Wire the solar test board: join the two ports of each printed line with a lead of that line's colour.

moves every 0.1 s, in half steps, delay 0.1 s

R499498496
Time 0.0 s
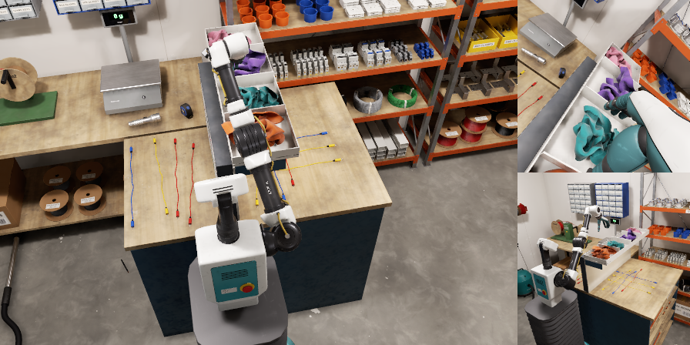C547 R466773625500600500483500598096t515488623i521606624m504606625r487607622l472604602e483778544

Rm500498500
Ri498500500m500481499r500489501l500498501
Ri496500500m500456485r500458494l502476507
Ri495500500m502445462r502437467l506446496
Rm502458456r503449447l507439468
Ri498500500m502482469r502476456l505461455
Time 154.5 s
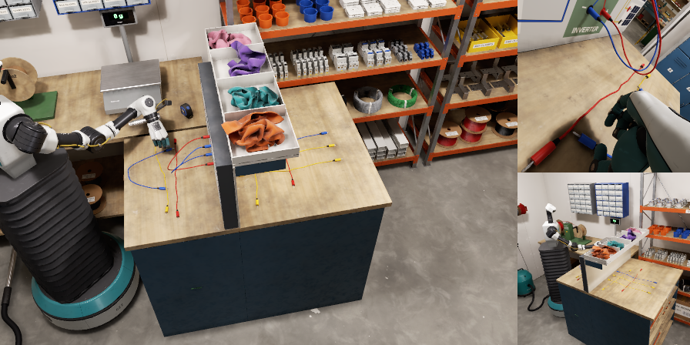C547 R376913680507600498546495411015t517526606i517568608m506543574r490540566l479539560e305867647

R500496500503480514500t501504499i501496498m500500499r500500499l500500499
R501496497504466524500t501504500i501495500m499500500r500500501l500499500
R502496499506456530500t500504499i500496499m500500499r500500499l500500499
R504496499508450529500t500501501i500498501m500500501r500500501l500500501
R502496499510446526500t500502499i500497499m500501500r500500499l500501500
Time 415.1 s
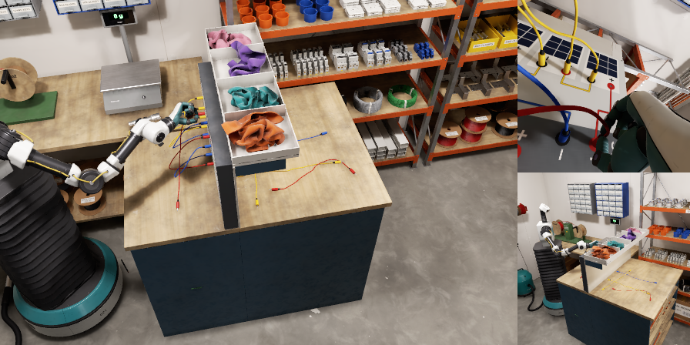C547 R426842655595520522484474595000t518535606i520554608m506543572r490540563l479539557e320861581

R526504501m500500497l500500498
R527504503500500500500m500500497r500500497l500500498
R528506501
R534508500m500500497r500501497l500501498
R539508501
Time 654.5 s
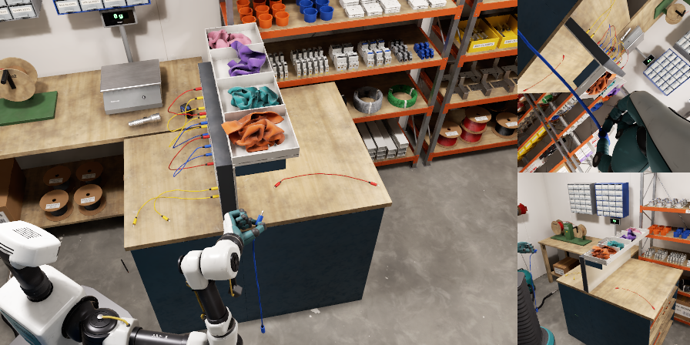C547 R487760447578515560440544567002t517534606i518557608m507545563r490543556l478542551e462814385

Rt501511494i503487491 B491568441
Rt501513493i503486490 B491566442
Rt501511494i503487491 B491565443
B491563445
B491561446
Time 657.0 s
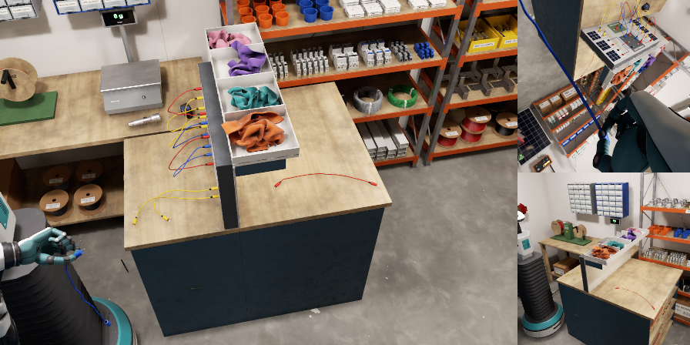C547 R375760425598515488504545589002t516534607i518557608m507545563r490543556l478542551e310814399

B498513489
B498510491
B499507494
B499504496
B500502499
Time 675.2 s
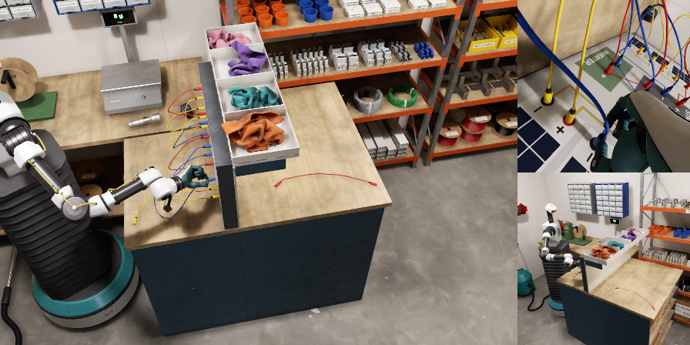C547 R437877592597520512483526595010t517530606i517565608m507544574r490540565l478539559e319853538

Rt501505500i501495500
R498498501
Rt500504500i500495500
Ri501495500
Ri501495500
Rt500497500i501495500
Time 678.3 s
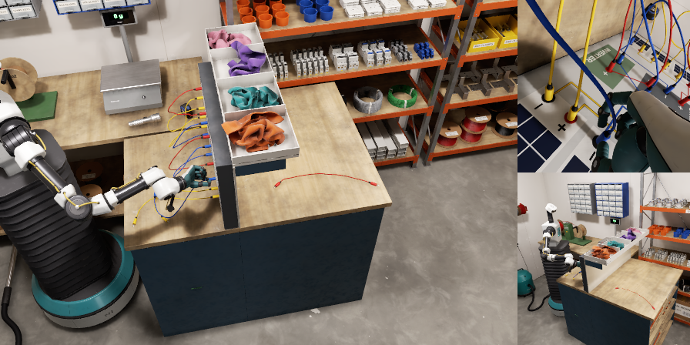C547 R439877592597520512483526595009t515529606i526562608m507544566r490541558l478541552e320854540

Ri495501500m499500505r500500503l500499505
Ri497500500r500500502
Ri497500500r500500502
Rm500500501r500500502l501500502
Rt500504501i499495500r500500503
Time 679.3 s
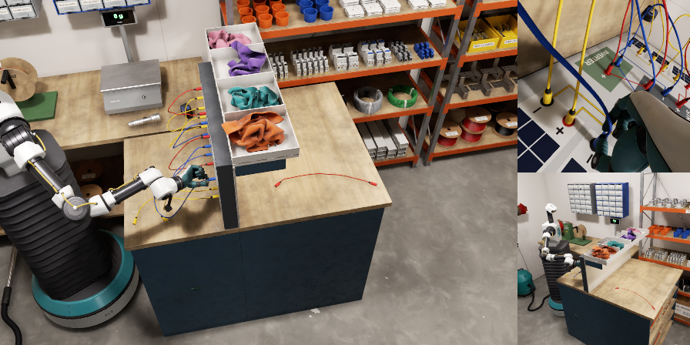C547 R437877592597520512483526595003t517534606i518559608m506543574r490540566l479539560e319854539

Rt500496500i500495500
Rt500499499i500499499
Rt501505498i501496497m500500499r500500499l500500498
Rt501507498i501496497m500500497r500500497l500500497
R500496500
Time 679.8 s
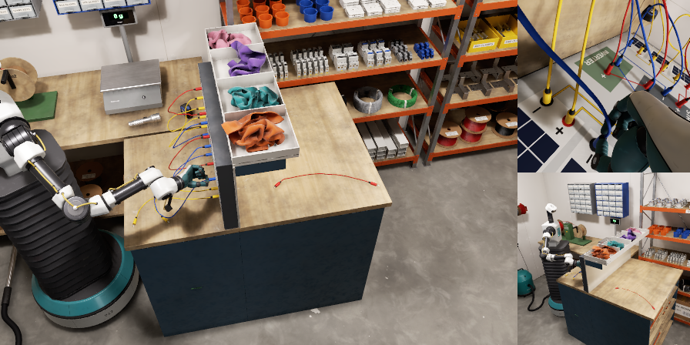C547 R437877592597520512483526595000t518533606i519554607m506543574r490540566l479539560e319854539

R506494500t500505498i501495498m500500497r500500497l500500497
R514494503t500506498i501494497m500500497r500500497
R519496506t500507498i501493497m500500497l500501498
R524496506m500500497r500501498l500501498
R527498505t500508497i501492496
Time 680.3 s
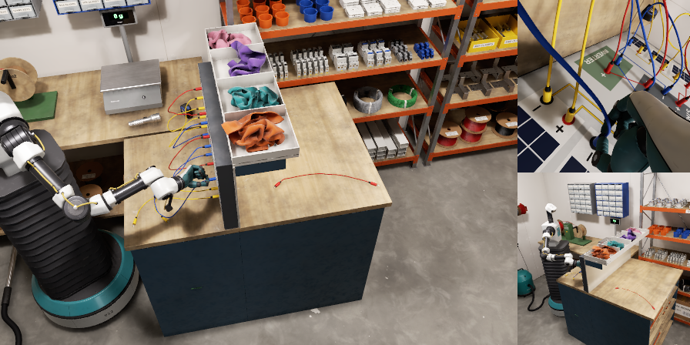C547 R438877592597520512483525595000t518535605i519555607m506543569r490540561l479540555e320855541

R529496504499502498500m500501498r500501498
R534496505t501508497i502490496m500501498l500501499
R539496507
R539496507t501509498i502488497m500500498r499501498l500501498
hold
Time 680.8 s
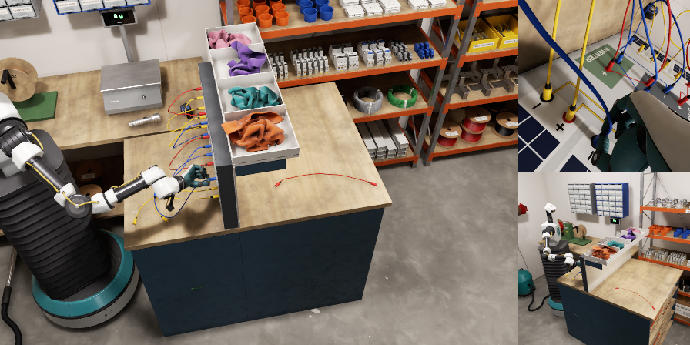C547 R440877592597520512483525595000t519536603i520556605m506544566r490541559l478541553e322856545

Rt499510498i500487497
hold
Rm500501499r500501499l500500499
hold
R527496505t500505499i500493498m500500499
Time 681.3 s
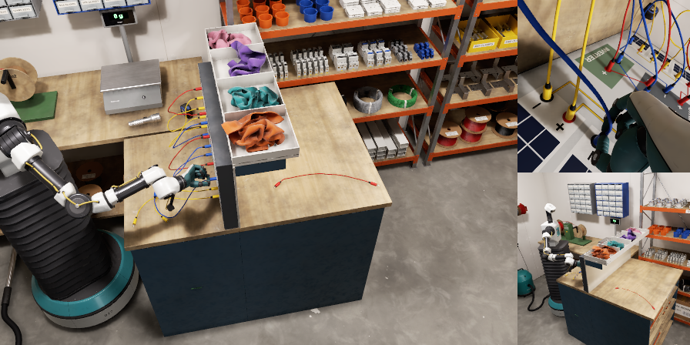C547 R440877592597521512483526595000t519536603i520557605m506545564r490542557l478542552e323857546

R509496501t501500500i500499500m500499501r500499501l500500501
R500494500t500498500i500502500
Rt500496501
R497492503501500502500t500497501i500502501
R491486505498502505500
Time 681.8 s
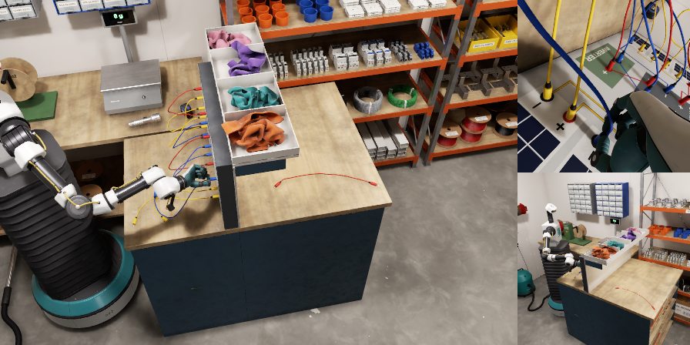C547 R440877592597520512483525595001t519534601i520557603m506544565r490542558l477542552e321855542

R486478503495506510500i500502502
R477476500492510518500t500500501i500503502m500500502r500500501l501500501
R470478483490518525500t499499502i499503502m500499505r500498503l501498503
R469484462488526530500t499498503i498503502m500500506r500497504l501499502
R471498438484532533500i498502501m500500506r500499505l501498503
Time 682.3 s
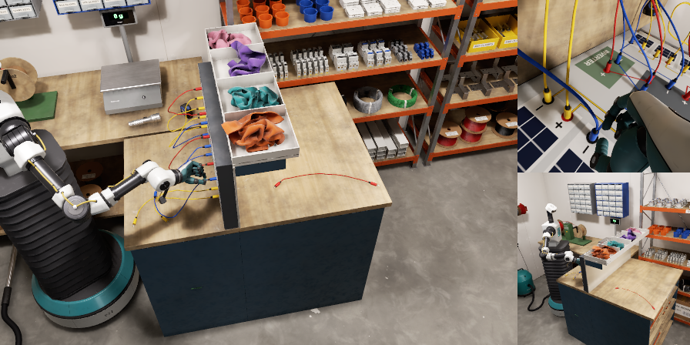C547 R435873589594535500489529595005t519532604i520561607m506543568r490540560l478540554e320852538

R478510416484538533500i499502501m500500505r500500504l501498503
R483518400484542531500r500501504
R486522392484542527500r500500502l500500502
R486524392485542523500r500501502
R484524393485542518500l500500501
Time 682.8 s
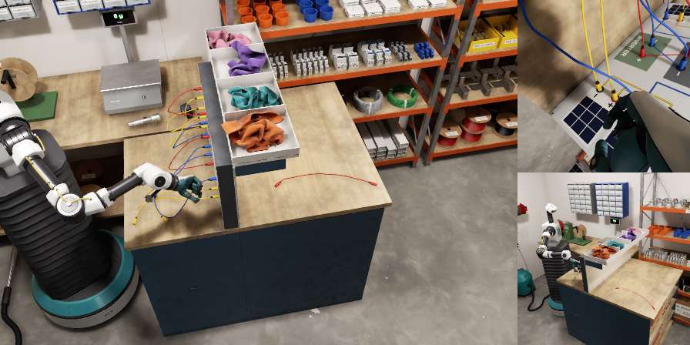C547 R430879563574556464511543590007t518531606i518563608m506543574r490540565l479539558e319842531

R481524394485542512500l500500502
R476528392484544510500
R472530393483546506500
R467532397484548502500
R461534404482548498500
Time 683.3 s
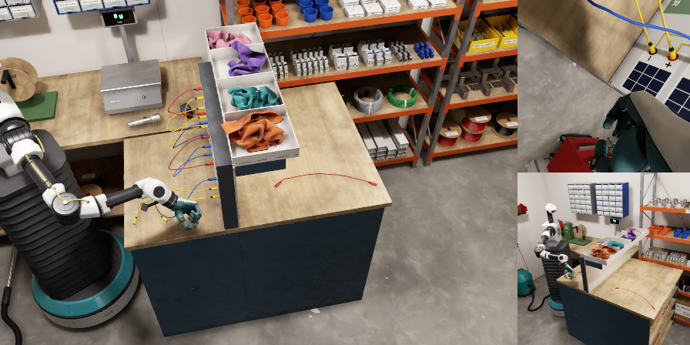C547 R424887534548555432540556573007t518531606i518563608m506543574r490540566l478539560e318838527

R454536408481550494500
R454532425479550489500
R457526441477550483500
R468518465481544482500
R482508485486532484500
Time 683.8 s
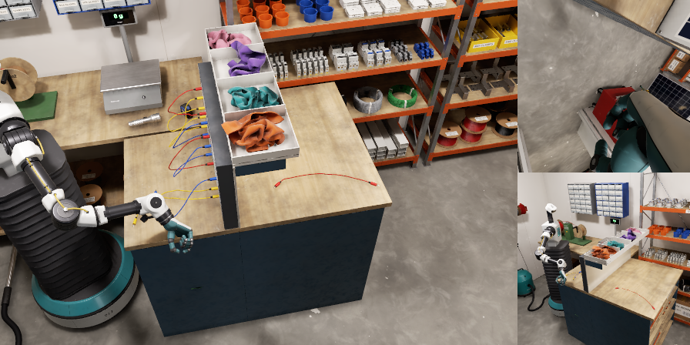C547 R414894513519540410568561541007t518531606i518563608m506543574r490540566l478539560e313847529

R491500499490518491500
R497498503494508496500
hold
hold
R496496501
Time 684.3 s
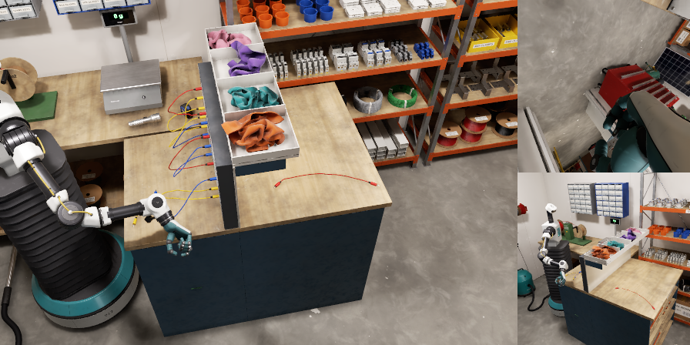C547 R411896511507532406578557525007t518531606i518563608m506543574r490540566l478539560e313857535

hold
hold
hold
B499498500
B497495501
B496493501
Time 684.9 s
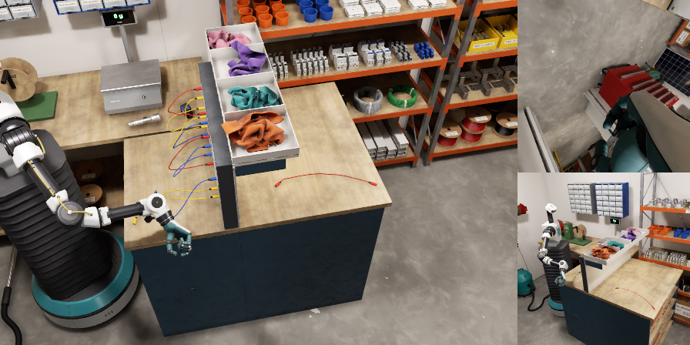C547 R411896511507532406578557525007t518531606i518563608m506543574r490540566l478539560e313856535

B495490501
B493488501
B492485502
B491483503
B490481503
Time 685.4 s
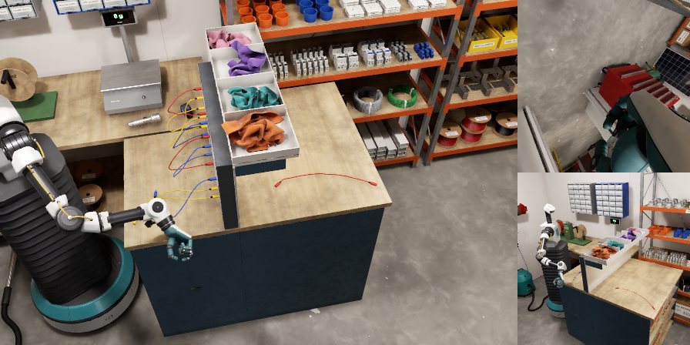C547 R413896505507532406578557526007t518531606i518563608m506543574r490540566l478539560e314857529

B488480503
B487477503
B486475504
B485473504
B484472504
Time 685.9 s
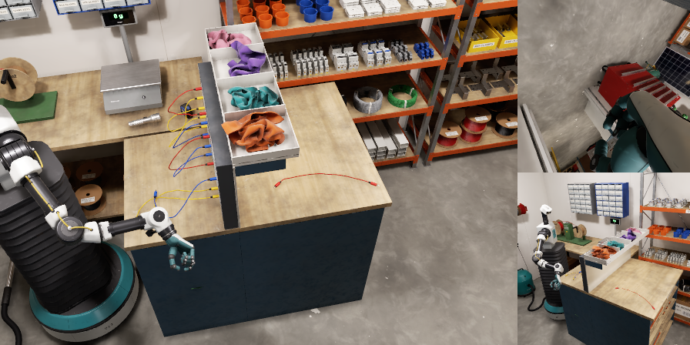C547 R416896493509532406577557527007t518531606i518563608m506543574r490540566l478539560e317856517

R498496501 B483470504
B483468504
B482467505
B481465505
B480464505
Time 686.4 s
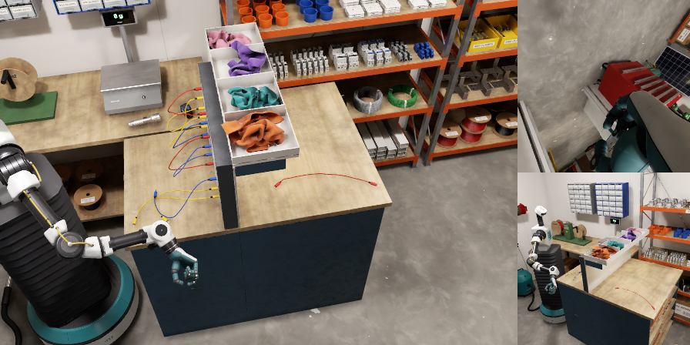C547 R421896478510532406577557528007t518531606i518563608m506543574r490540566l478539560e321856500

B479463505
B479463505
B479462505
B479461505
B478461506
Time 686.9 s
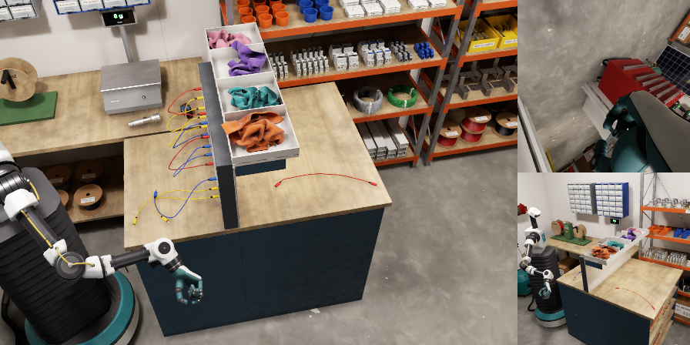C547 R426896459512532406576557529007t518531606i518563608m506543574r490540566l478539560e326856479

B478460506
B478460506
B478460505
B478460506
B479461506
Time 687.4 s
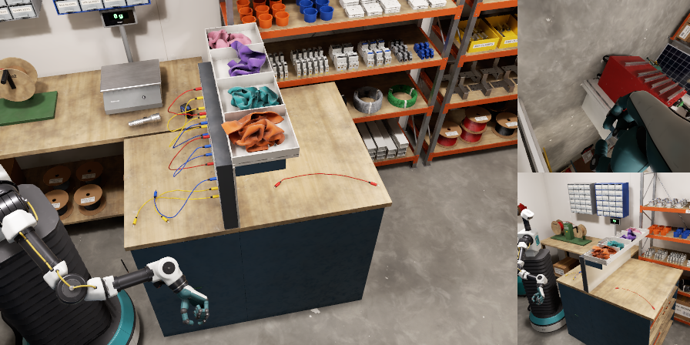C547 R433896439514532406576557531007t518531606i518563608m506543574r490540566l478539560e333856458

B479462505
B479463505
B479463505
B480464505
B481465505
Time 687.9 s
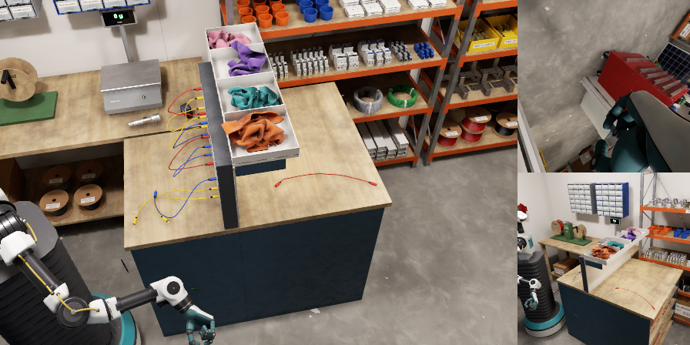C547 R440896420516532407575557532007t518531606i518563608m506543574r490540566l478539560e339856437

B481466505
B482468505
B483470504
B484471504
B485473504
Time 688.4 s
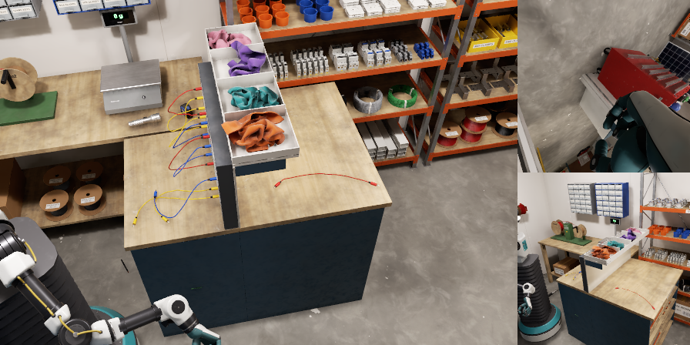C547 R446896404517532407575557534007t518531606i518563608m506543574r490540566l478539560e345856419

B486474504
B487477503
B488478503
B490481503
B491483502
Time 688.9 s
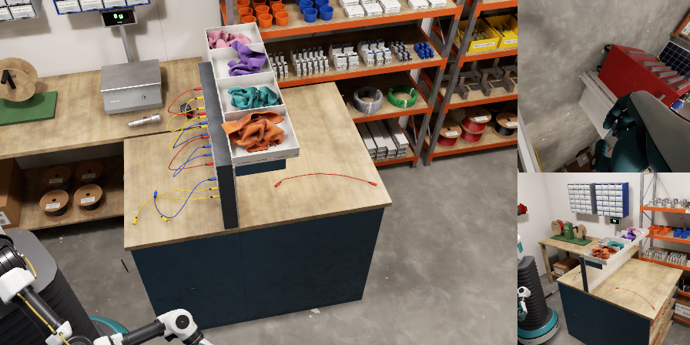C547 R450896393518532407574557535007t518531606i518563608m506543574r490540566l478539560e349856406

B492486502
B493488502
B494490501
B495492501
B497495501
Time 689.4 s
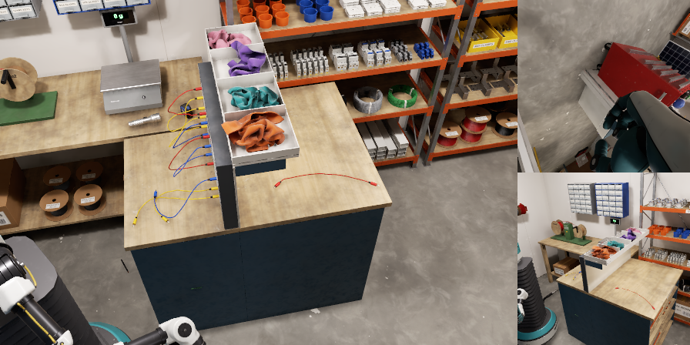C547 R453896387519532407574557535007t518531606i518563608m506543574r490540566l478539560e352856398

hold
B500499500
B501497501
B501494503
B502491506
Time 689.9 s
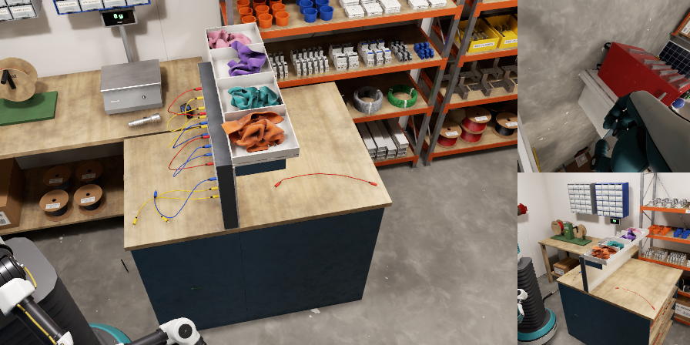C547 R454895386519532407574557535007t518531606i518563608m506543574r490540566l478539560e353856397

B503489508
B504485509
B504482510
B504480512
B505478514
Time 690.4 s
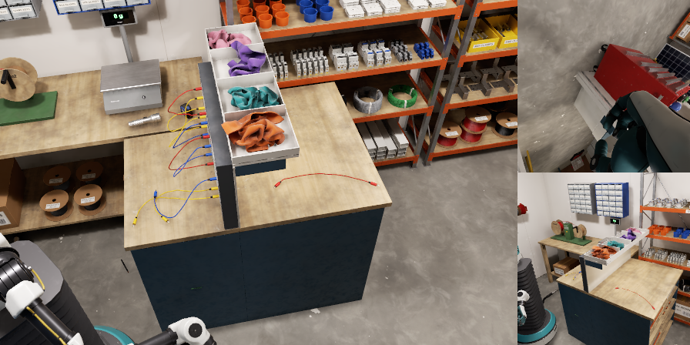C547 R463896388522532408573557538007t518531606i518563608m506543574r490540566l478539560e361857396

B506475516
B507472517
B508469519
B508467520
B508464522
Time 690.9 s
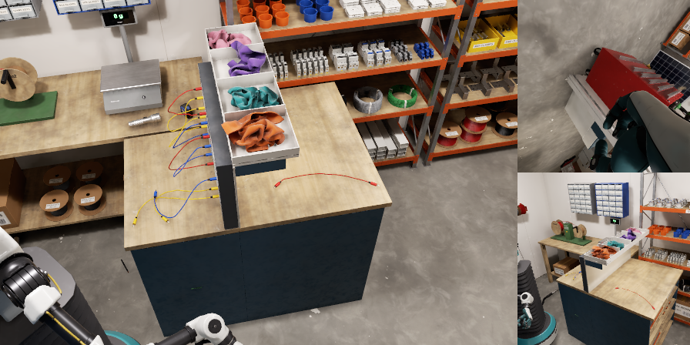C547 R480896392528532410570557542007t518531606i518563608m506543574r490540566l478539560e377856394

B509462523
B510460525
B511458526
B511456527
B511454528
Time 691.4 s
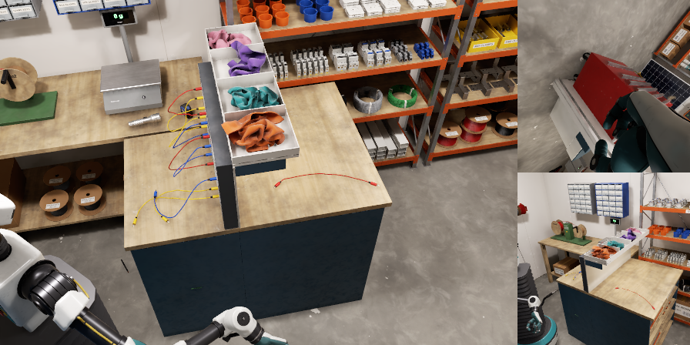C547 R505896401536532412566557548007t518531606i518563608m506543574r490540566l478539560e402856393

B512452529
B513450531
B513449532
B513448532
B514446533
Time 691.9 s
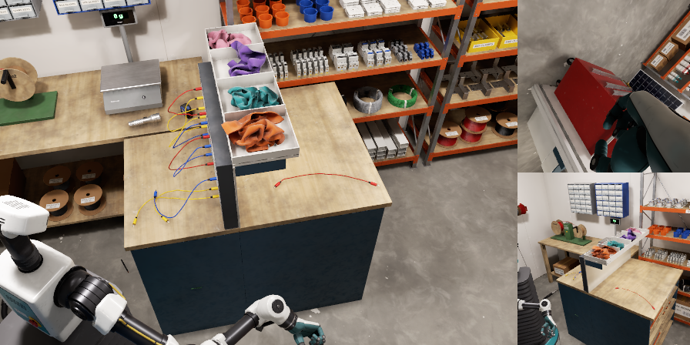C547 R535896414545532417560557555007t518531606i518563608m506543574r490540566l478539560e432856395

B514445534
B514444535
B515442536
B515442536
B515442536
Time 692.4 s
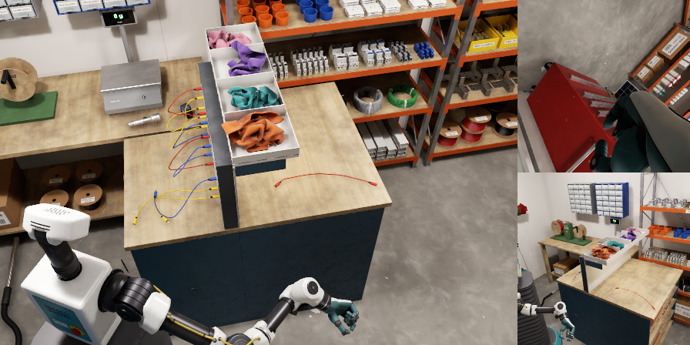C547 R567896434556532423553557563007t518531606i518563608m506543574r490540566l478539560e467856402

B515440537
B515440536
B515440537
B516440537
B516439538
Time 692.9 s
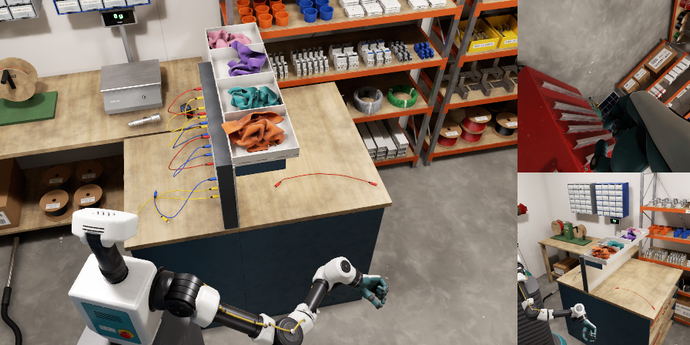C547 R597896459565532432544557569007t518531606i518563608m506543574r490540566l478539560e503856413

B516440537
B515440537
B515440537
B515441536
B515442536
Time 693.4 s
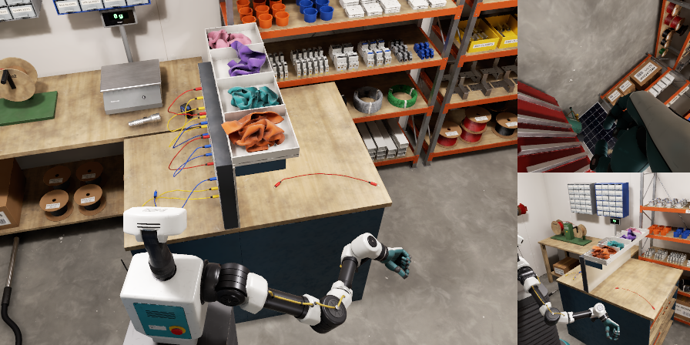C547 R625896488574532441534557574007t518531606i518563608m506543574r490540566l478539560e537856430

B515444535
B515443535
B514444534
B513445534
B513448532
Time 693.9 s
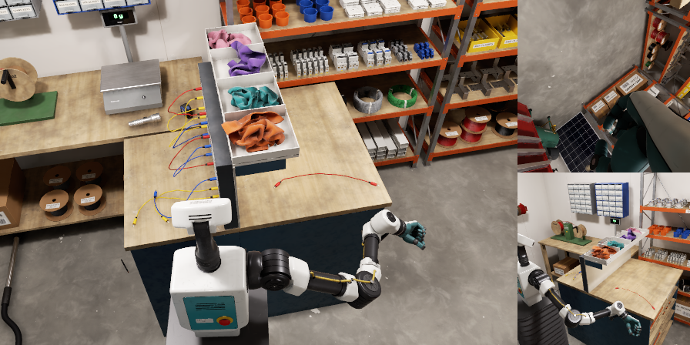C547 R647896518581532451524557578007t518531606i518563608m506543574r490540566l478539560e568856450

B513449531
B513451530
B512452530
B512454529
B511456528
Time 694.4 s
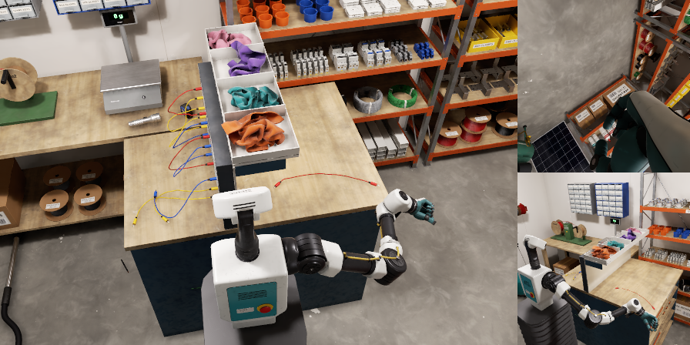C547 R662896547586532460516557580007t518531606i518563608m506543574r490540566l478539560e592856471

B510458526
B510459524
B509462523
B508465521
B508468520
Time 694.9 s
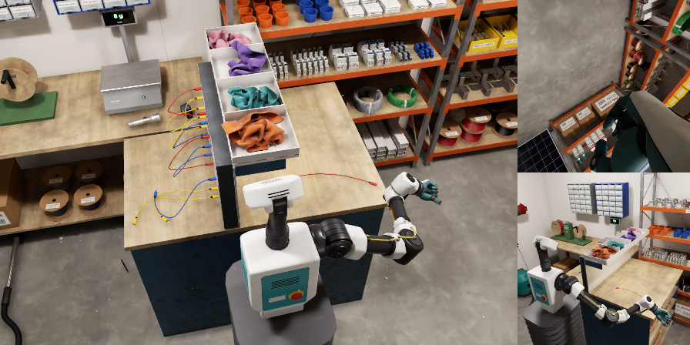C547 R673896572589532468508557581007t518531606i518563608m506543574r490540566l478539560e610856490

B508470518
B507473517
B506475516
B505478514
B504480512
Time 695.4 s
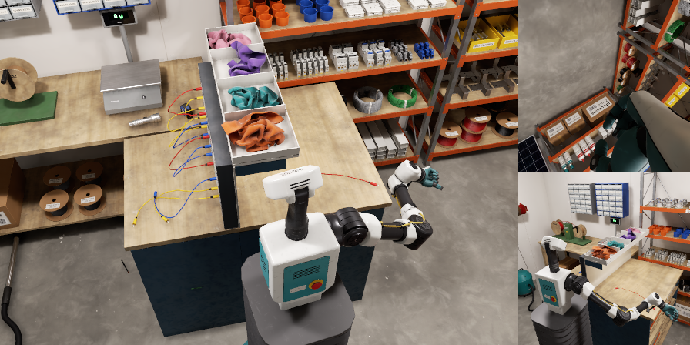C547 R679896590591532474503557582007t518531606i518563608m506543574r490540566l478539560e622856504

B504483510
B503486509
B502489507
B502491505
B502495503
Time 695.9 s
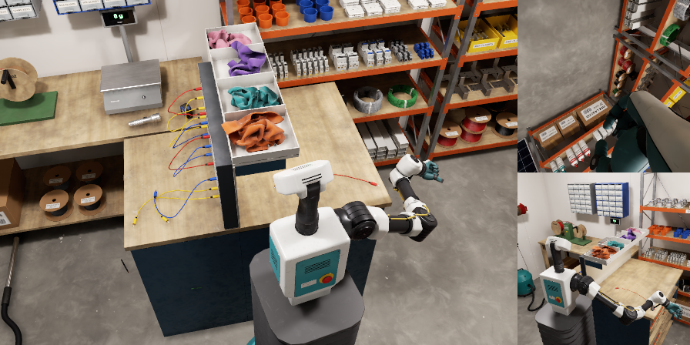C547 R681896599592532477500557582007t518531606i518563608m506543574r490540566l478539560e628856513

B501498501
hold
hold
hold
hold
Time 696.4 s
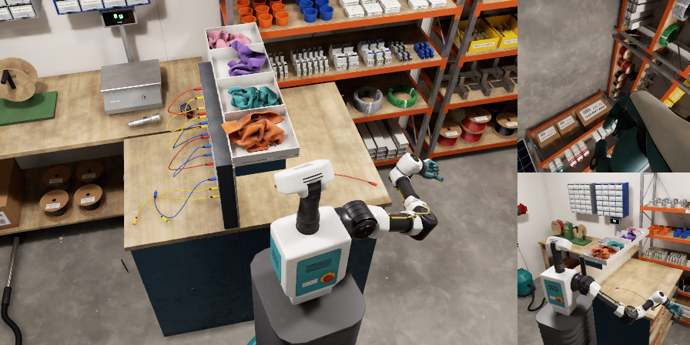C547 R682896600592532478500557582007t518531606i518563608m506543574r490540566l478539560e629856514

hold
hold
hold
R488498502509506501500
R473500508518514504500
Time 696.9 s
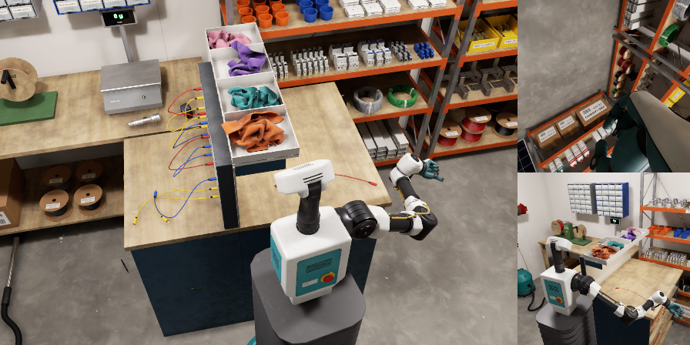C547 R682896600592532477500557582007t518531606i518563608m506543574r490540566l478539560e629856514

R437508521527520505500
R402514534532522505500
R382522539529522504500
R380522539527522503500
R382522539525520504500
